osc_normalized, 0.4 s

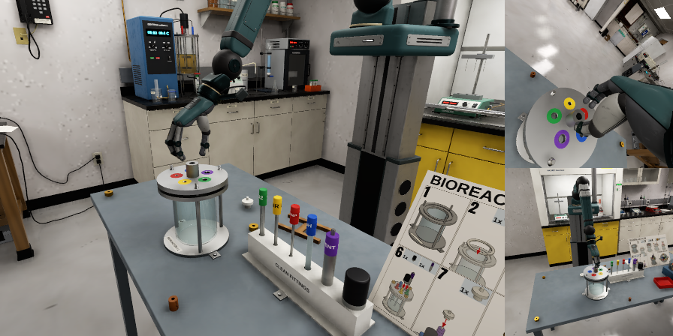R 695 106 250, 0 0 -100, 99 14 0, 41, tips 15 19 124, 24 74 126, 6 75 125. Base. Camera 866 817 478, -40 -85 -35, -90 43 1

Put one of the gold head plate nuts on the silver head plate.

[-0.002, 0.001, 0.015, -0.008, 0.004, 0.004, 0.09, 0.000, -0.027, 0.006, -0.006, 0.038, 0.006, -0.003, -0.032, -0.009, 0.000, 0.000, 0.000]
